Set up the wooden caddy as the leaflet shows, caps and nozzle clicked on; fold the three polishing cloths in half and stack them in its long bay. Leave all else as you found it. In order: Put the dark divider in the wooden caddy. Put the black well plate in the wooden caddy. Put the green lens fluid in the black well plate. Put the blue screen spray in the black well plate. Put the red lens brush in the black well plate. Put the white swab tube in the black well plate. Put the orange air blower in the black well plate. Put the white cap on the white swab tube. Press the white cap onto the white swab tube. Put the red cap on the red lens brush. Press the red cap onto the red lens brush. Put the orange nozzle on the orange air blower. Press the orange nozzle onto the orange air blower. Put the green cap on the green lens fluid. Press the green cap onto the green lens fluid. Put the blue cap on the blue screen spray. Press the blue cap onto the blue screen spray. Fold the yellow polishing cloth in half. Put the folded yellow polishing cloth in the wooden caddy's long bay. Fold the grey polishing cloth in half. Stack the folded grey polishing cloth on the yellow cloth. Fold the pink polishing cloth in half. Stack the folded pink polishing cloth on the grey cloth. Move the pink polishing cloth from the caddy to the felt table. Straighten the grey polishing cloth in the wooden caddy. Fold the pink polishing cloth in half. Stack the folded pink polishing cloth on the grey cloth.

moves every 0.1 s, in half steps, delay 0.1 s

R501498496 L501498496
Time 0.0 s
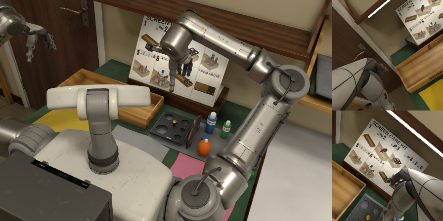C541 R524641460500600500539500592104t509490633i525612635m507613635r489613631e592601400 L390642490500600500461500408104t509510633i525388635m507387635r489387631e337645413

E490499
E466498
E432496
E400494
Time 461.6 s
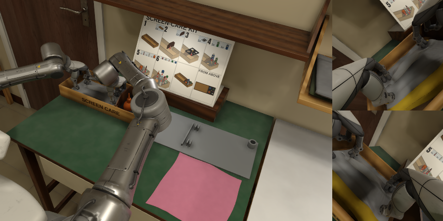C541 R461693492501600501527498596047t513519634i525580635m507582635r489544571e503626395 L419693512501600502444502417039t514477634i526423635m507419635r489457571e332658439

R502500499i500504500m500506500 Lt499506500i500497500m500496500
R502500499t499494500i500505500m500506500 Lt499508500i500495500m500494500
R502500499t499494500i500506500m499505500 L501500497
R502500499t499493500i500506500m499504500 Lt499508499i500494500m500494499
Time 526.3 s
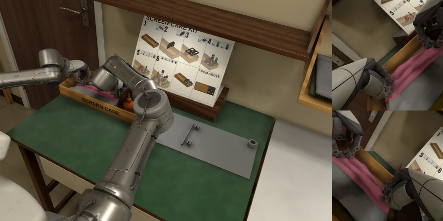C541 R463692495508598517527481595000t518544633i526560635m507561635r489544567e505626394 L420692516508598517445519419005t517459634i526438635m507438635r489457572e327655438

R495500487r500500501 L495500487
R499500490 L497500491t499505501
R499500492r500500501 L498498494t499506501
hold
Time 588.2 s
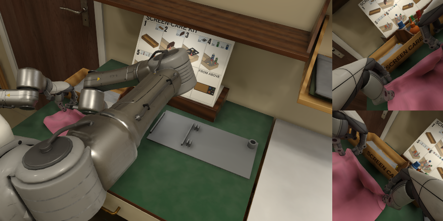C541 R456693446500600500523500597000t518545633i525559635m506557634r489547561e514590392 L414690470503600507447508415024t515470634i525429635m507429635r489457571e316641413

Rt501510496 L499474492496500501500
Rt501510496 L499476490494500502500e500478513
Rt501510496 L495480487493500505500e498474513
Rt501510497 L491486480491500505500
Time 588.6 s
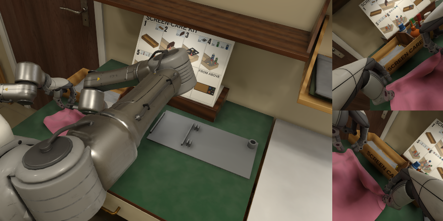C541 R456692446500600500523500597000t518545633i525559635m506557634r489547561e514590392 L413686469502600503447504415024t515470634i525429635m507429635r489457571e315636415

Rt501510497 L488494472489500504500
Rt501510496 L487496469487500505500
Rt501510496 L484498467487500507500
Rt501510496 L486498467489500506500
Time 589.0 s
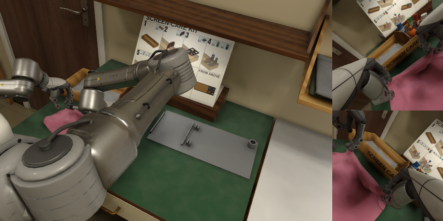C541 R456693446500600500523500597000t518545633i525560635m506558634r489547561e514590392 L410685463498600495447495415024t515470634i525429635m507429635r489457571e313633415

Rt501510496 L487498471489500504500
Rt501510496 L489498476491500503500
Rt501510496 L492496484493500505500
Rt501510496 L496498489
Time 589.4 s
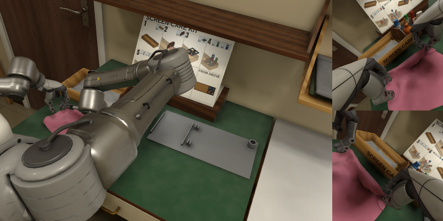C541 R456693446500600500523500597000t518545633i525559635m506557634r489547561e514590392 L408685458496599489447488416024t515470634i525429635m507429635r489457571e311632415

Rt501510496 L500498494498500501500
Rt501510496
Rt501510496
Rt501510496
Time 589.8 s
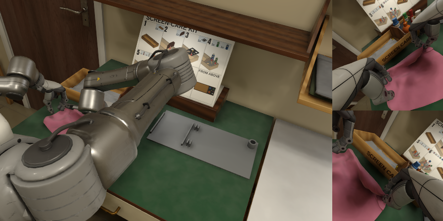C541 R456693446500600500523500597000t518545633i525559635m506557634r489547561e514590392 L407685457495599487448486416024t515470634i525429635m507429635r489457571e311632415

Rt501510496 L498500488499504503500
Rt501510496 L492504471498510507500
Rt501510496 L486508456494514508500
Rt501510496 L482514449491514510500
Rt501510496 L483518451490512508500
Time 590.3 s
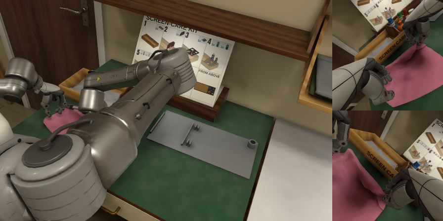C541 R456693446500600500523500597000t518545633i525559635m506557634r489547561e514590392 L405686451489598485442482420024t515470634i525429635m507429635r489457571e309630414

Rt501510496 L485520459490512508500
Rt501510496 L491520469493508505500
Rt501510496 L495520480
Rt501510496 L498518488
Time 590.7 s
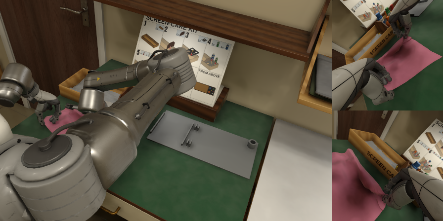C541 R456693446500600500523500597000t518545633i525559635m506557634r489547561e514590392 L402691443484597480438475426024t515470634i525429635m507429635r489457571e307631413

Rt501510496 L498514494
Rt501510496 L501510497
Rt501510496 L501506497
Rt501510496 L501502496
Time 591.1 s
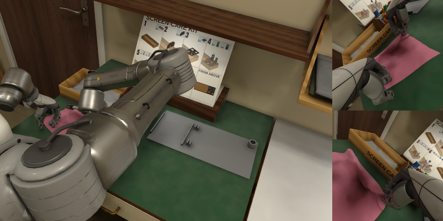C541 R456693446500600500523500597000t518545633i525559635m506557634r489547561e514590392 L401694442484597480438475426024t515470634i525429635m507429635r489457571e307632412

Rt501510496 L499500492
Rt501510496 L500500487499498503500
Rt501510496 L500500481499496503500
Rt501510496 L498500477498494501500
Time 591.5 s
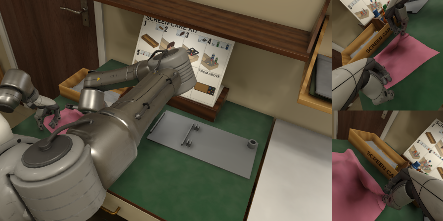C541 R456693446500600500523500597000t518545633i525559635m506557634r489547561e514590392 L401694441484597480439474425024t515470634i525429635m507429635r489457571e307633411

Rt501510496 L498500475498494501500
Rt501510496 L498500475499492503500
Rt501510496 L500500475499494503500i501500501
Rt501510496 L499500473499494503500
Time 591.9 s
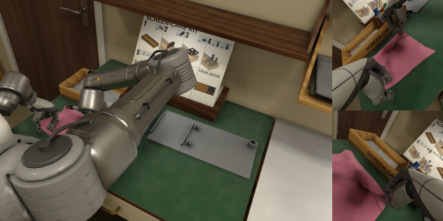C541 R456693446500600500523500597000t518545633i525559635m506557634r489547561e514590392 L401694436484596478443473422024t515470634i525430635m507429635r489457571e307635409

Rt501510496 L497500473498494501500
Rt501510496 L497500473496494501500i500499500e499502498
Rt501510496 L497500473497492503500e500504500
Rt501510496 L497500473499492503500
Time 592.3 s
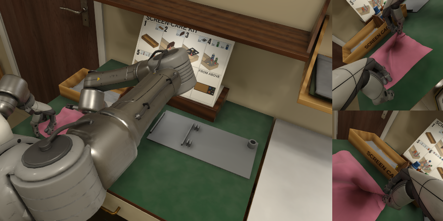C541 R456693446500600500523500597000t518545633i525559635m506557634r489547561e514590392 L400694431485596476447472420024t515470634i526430636m507429635r489457571e306636408

Rt501510496 L498500475499494503500
Rt501510496 L498500477499496503500
Rt501510496 L499500479496496501500
Rt501510497 L498500482498496501500
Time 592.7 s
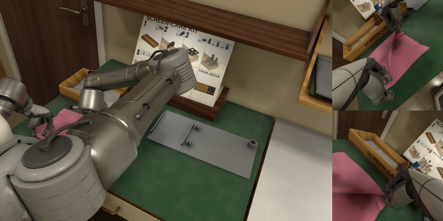C541 R456693446500600500523500597000t518545633i525559635m506557634r489547561e514590392 L400694427485596475450471418024t515470634i526429636m507429635r489457571e306638407

Rt501510497 L499500485498496501500
Rt501510496 L500500489
Rt501510496
Rt501510496
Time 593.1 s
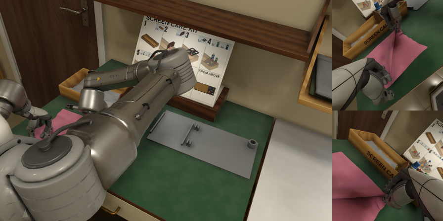C541 R456693446500600500523500597000t518545633i525559635m506557634r489547561e514590392 L399694425485595473452469418024t515470634i526429635m507429635r489457571e306638406

Rt501510496
Rt501510496
Rt501510496
R501500497t500507498i499495499m500497499 L501498497
R502500499502500499500t500505499i499497499m500498500 L499494498
R502502499t500503499m500499500 L500488500
R502504499t500503499i500498499r500499501 L500482500
R502506499t500502500r500499502 L501482502
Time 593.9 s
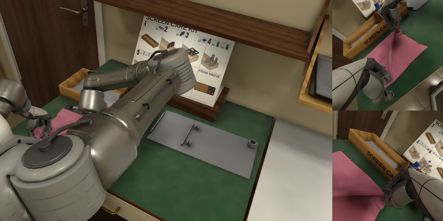C541 R456693447500600501523499597000t518545633i525559635m506557634r489547561e514590392 L399692425485595473452469418024t515470634i526429636m507429635r489457571e306637407

R502508499502500499500t500502500i500498500r500499503 L499482504
R501508497t500501500m501500500 L500484506502500499500t499504500i500496500m500496500
R501506497502500499500r500499502 L498486507506500498500t499507500i500493500m500493500
R502504499i500499500r500499502 L497486510508502497500t499507500i500493500m500493500
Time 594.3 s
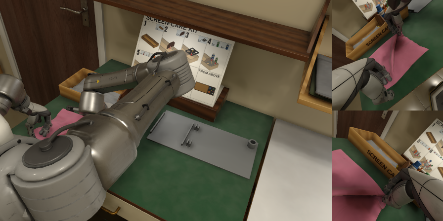C541 R456695447500600501523499597000t517544634i525559635m507558635r489545564e514592392 L399689426486595474452470417028t515472634i526427636m507427635r489457571e305636407

R500502500t499500500r500499504 L496486514507502495500
R501502502t499496500i500504500m499504500r500499506 L498490518507500495500
R503502503t499495500i500505500r500499506 L496492518507500495500
R503502503m499505501 L496492518508502497500
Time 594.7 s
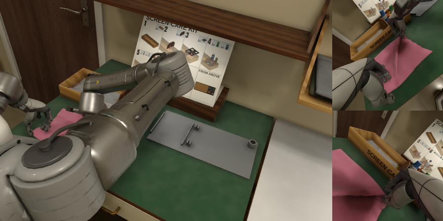C541 R456695448501600502523498597002t517542634i525560635m507559634r489544569e513592392 L398687430488597479451476416039t514477634i526421636m507421635r489457571e303634407

R503502503t499495500i500503500m500503501 L496492518508502497500
R503500503t499493501i500505501m500504501 L498492518507502495500
R505500502t499493500i500504500 L498492518507500495500
R505502502t499492501i500503500m500504500 L498492518509500495500
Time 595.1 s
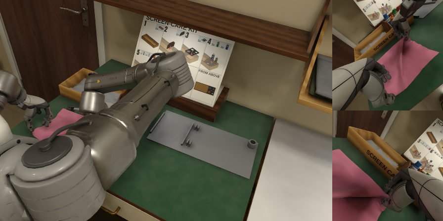C541 R457695449500600502523498597012t516537634i525565636m506564636r489543572e513592392 L398686434491598484449481416040t514477634i526421636m507421635r489457571e301632406

R505502502t499493501i500502500 L497492516509502495500
R504500501t499492501i500503500m500503500 L497492516507502495500
R504502501t498489500i500506500m500506500 L497492516508500497500
R504498499 L497492516508500497500
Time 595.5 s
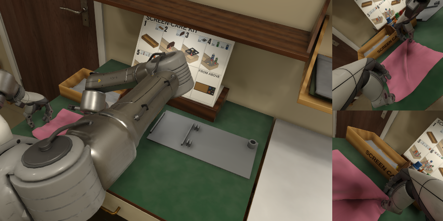C541 R457695450500600502523498597021t515531634i525568635m506568636r489543572e513592392 L397685439494599489448488415040t514477634i526421636m507421635r489457571e299631405

R502492495t499491500i500503500 L498492513507502495500
R500482494 L500492511505502496500
R497470492t500503500 L498494507504500499500
R498472494t501506500
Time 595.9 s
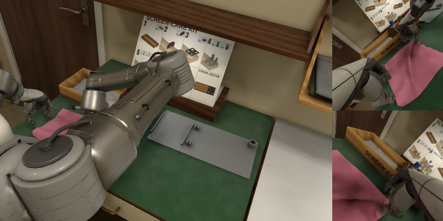C541 R457693449500600502523498597035t514522634i525573635m506573635r489543572e514590392 L397683442496600493447492416040t514477634i526421636m507421635r489457571e298630404

R501486496 L500498500502500499500
hold
hold
hold
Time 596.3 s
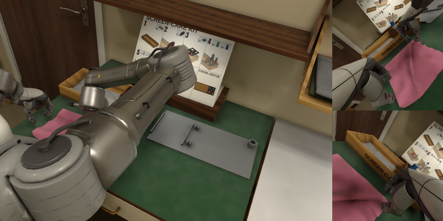C541 R457690449501600502523498597029t515528634i525573635m506573635r489543572e514588392 L396683443497600494447493415040t514477634i526421636m507421635r489457571e298630404

hold
R499482498t500501500i500498500m500498500
R497466499i500499500m500499500
R496452501t500504499i500498499m500498499r500500499
R497446503t500500501i500499500m500498500r500500499
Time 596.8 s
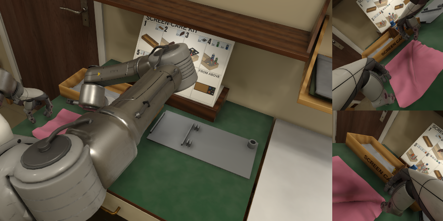C541 R457687449501600502523498597027t515529634i525571635m506572635r489543572e515586392 L396683442497600494447493415040t514477634i526421636m507421635r489457571e298630404

R496442512500502500500t500502500i500499500r500500499
R495448523t500502500m500499500
R493458539t500501500r500500501
R493470551500502500500t500502500m500499500
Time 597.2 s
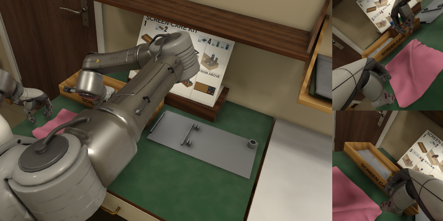C541 R456675453501600502524498597023t515531634i525570635m506570635r489543571e514578392 L396683442497600494447493415040t514477634i526421636m507421635r489457571e298630404

R492478560500504500500t500505499i500498499m500497499r500500498
R493482564t500501500i500500501m501500500r499500500
R496488565500502500500t500499500m500501500r500500501
R502496565i500500501r500500501
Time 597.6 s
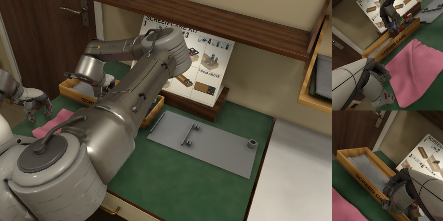C541 R454671466501600501526499597019t516534634i525570635m507568635r489543570e507579395 L396683443497600494447493415040t514477634i526421636m507421635r489457571e298630404

R508506563503502501500
R513514559
R515520554
R516520545
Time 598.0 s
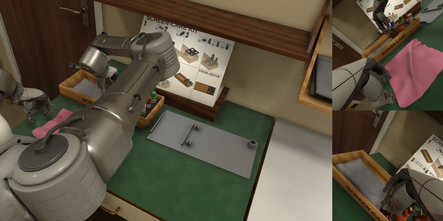C541 R455673480501600501527499596022t515532634i525569636m506570635r489543571e501585397 L396683442497600494447493415040t514477634i526421636m507421635r489457571e298630404

R514516533
R510510522
R505504509
R503500501
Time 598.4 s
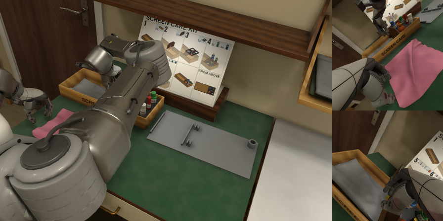C541 R457676487500600501527499596022t515532634i525569636m506570635r489543571e498590398 L396683442497600494447493415040t514477634i526421636m507421635r489457571e298630404

hold
hold
R504504499501500497500
R506508500501500496500
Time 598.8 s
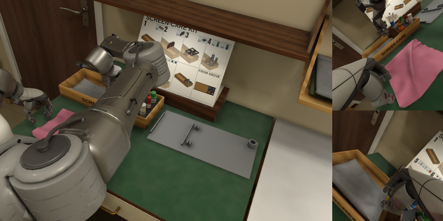C541 R458677488501600502527498596022t515532634i525569636m506570635r489543571e498590398 L396683442497600494447493415040t514477634i526421636m507421635r489457571e298630404

R509512501502500495500
R511516502502500493500
R514520504502500493500
R515520505503500490500
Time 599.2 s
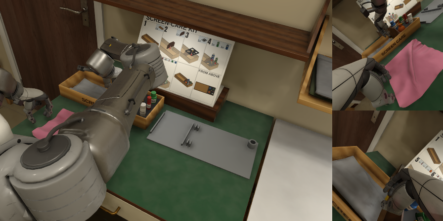C541 R460681489506600502527496596022t515532634i525569636m506570635r489543571e496592398 L396683442497600494447493415040t514477634i526421636m507421635r489457571e298630404

R517520505503500490500
R514520504504500492500
R509524501502500495500
R508524499
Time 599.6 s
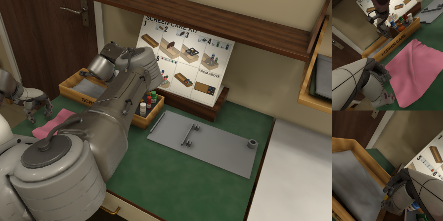C541 R463686490511599504527493596022t515532634i525569636m506570635r489543571e493596398 L396683442497600494447493415040t514477634i526421636m507421635r489457571e298630404

R505524496
R502520495
R501514496
R501508497
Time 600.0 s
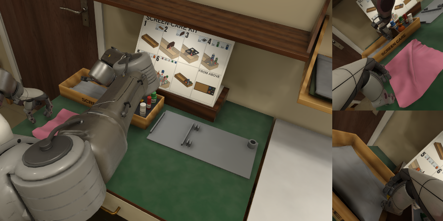C541 R463690490512599504527493596022t515532634i525569636m506570635r489543571e491599398 L396683442497600494447493415040t514477634i526421636m507421635r489457571e298630404

R503504497
hold
hold
hold
Ri500498499m500501500
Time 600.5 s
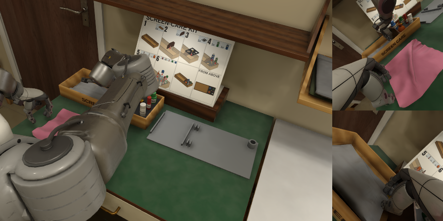C541 R464691490512599504527493596021t515532634i525569636m506570635r489543571e491600398 L396683442497600494447493415040t514477634i526421636m507421635r489457571e298630404

R501498496501500502500t500504500i500496499m500499500r500500499
Rt500500501i500498500r500500501
R503500497501500504500t500503500i500498500m500496500
Rm500499500r500500501
Rt501506498i500497499m500498499r500500497
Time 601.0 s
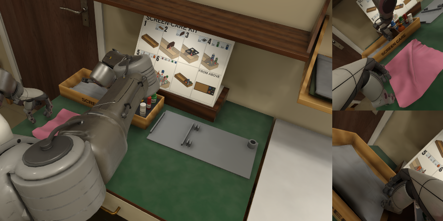C541 R464692490510599505527493596016t516534634i525566635m506567635r489543572e492600398 L396683442497600494447493415040t514477634i526421636m507421635r489457571e298630404

hold
Rt500504499m500498500r500500497
Rt500502500r500500497
Rr500500497
Ri500499500r500500497
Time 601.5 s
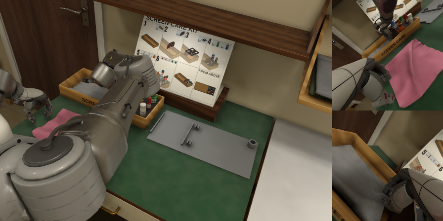C541 R464692490510599505527493596009t517539633i525564634m506565635r489543567e492600398 L396683442497600494447493415040t514477634i526421636m507421635r489457571e298630404

Rr500501498
Rt500501500i500499500r500501498
Rm500499500
Ri500499500r500501499
Rt500501500
Ri500499500
R501498497m500499500
Rt500501500i500499500
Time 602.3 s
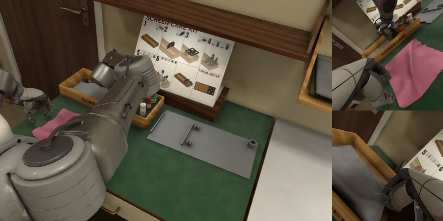C541 R464692490510599505527493596006t517541633i525562635m506564635r489545564e492600398 L396683442497600494447493415040t514477634i526421636m507421635r489457571e298630404

hold
hold
Rt500501500i500499500m500499500
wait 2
Rt500505499i499497500m500497499
Rt500508497i499496499m500496498r500501498
Rt500508497i499495498m500496498
Rt500508498m500496499r500501498
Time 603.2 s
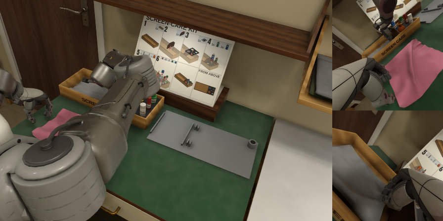C541 R464692490510599505527493596000t518544632i525559635m506560634r489546562e492600398 L396683442497600494447493415040t514477634i526421636m507421635r489457571e298630404

Rt500507497m500497499r500500498
Rt500507498i499495499
Rt500507498r500500499
Rt500507498
R501494496t500508497m500497499
R501490496t500508497i499494498
R501486496t500508497
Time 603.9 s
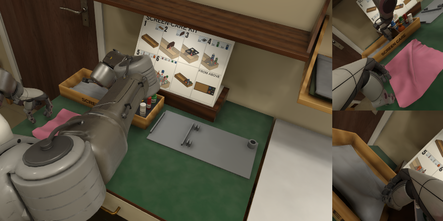C541 R464691490510599505527493596000t518545633i525560635m507560634r489546560e493599398 L396683442497600494447493415040t514477634i526421636m507421635r489457571e298630404

R499484496t500508497
R499482496501500502500t500508497
R499480496499500503500t500509497
R499480496497500503500t500509497m500497499
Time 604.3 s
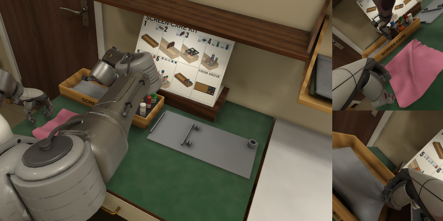C541 R464688490509599505527493596000t518544633i525559635m507560634r489546560e494597398 L396683442497600494447493415040t514477634i526421636m507421635r489457571e298630404

R499478496497500503500t500509497
R499478496499500504500t500509497
R499480496499500504500t500509497i499494498m499496499
R499484496497500503500t500509497
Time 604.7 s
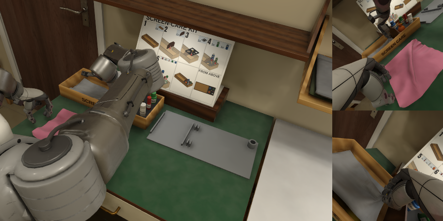C541 R463684490506600503527495596000t518545633i525559635m507559634r489546560e496595398 L396683442497600494447493415040t514477634i526421636m507421635r489457571e298630404

R499484498t500509497
R499486498499500503500t501509497m500496498
Rt501509497
R501494496t501509497i499493498
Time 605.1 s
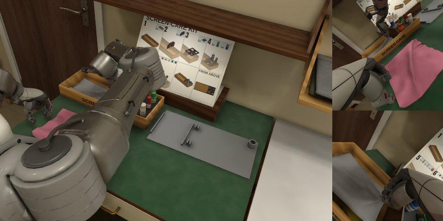C541 R462682490505600502527497596000t518544633i526559635m506559634r489546560e496594398 L396683442497600494447493415040t514477634i526421636m507421635r489457571e298630404

Rt501509497
Rt501510497
R501498497t501510497
Rt501510496
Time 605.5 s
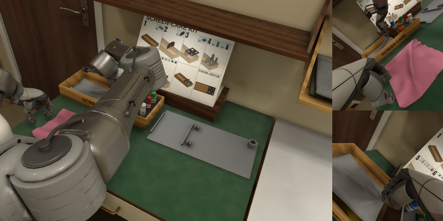C541 R462681490505600502527497596000t518545633i526559636m507559634r489546560e496594398 L396683442497600494447493415040t514477634i526421636m507421635r489457571e298630404

R502498499504500499500t501510496m500496498
R505498502506500498500t501510496
R506498504509498495500t501510496
R505498507513498493500t501510496
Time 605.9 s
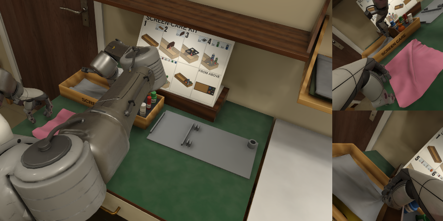C541 R463682491506600505527493596000t518545633i526558636m507559634r489546560e496593398 L396683442497600494447493415040t514477634i526421636m507421635r489457571e298630404

R505500509514500493500t501510496
R508500510514500493500t501510497
R508502510514500493500t501510497
R507502513515500495500t501510497
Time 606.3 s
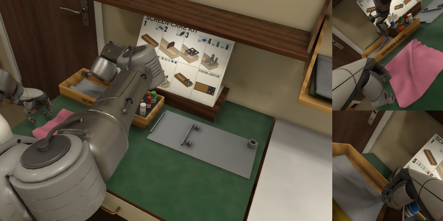C541 R465682495511598515526482595000t518545633i526559636m507559634r489546560e494593398 L396683442497600494447493415040t514477634i526421636m507421635r489457571e298630404

R507504513515500495500t501510496
R508506510514500493500t501510496
R507508508513500493500t501510496
R507508508511500494500t501510496
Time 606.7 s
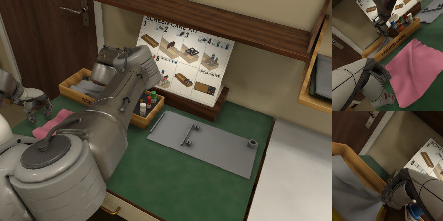C541 R466684498515596525525472593000t518545633i526559636m507559634r489546560e491595399 L396683442497600494447493415040t514477634i526421636m507421635r489457571e298630404

R506504506509500497500t501510496
R503502503508500497500t501510496
R502500499t501510497
Rt501510497
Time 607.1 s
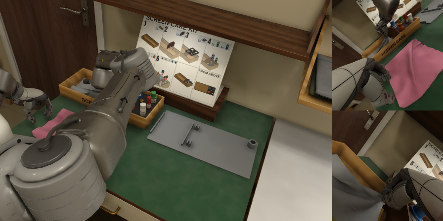C541 R467685500517594529524467591000t518544633i526558636m507558634r489546560e490596399 L396683442497600494447493415040t514477634i526421636m507421635r489457571e298630404

Rt501510497
Rt501510496
R501498497t501510496
R502502499t501510496
R504506499t501510496
R504508499t501510496
